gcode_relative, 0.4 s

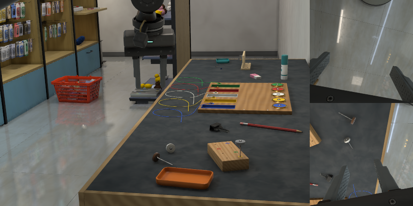R 347 -636 178, 20 6 -98, -25 97 1, 46. L 526 -45 277, 0 0 -100, 0 100 0, 110. Camera -726 -890 418, 94 22 -25, 21 -98 -4

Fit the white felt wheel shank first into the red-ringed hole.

T1 G91 G1 X-9.5 Y-40.7 Z-62.3 A1.6 B-5.7 C7.2 S45.9
T2 G91 G1 X-0.1 Y-0.1 Z0.0
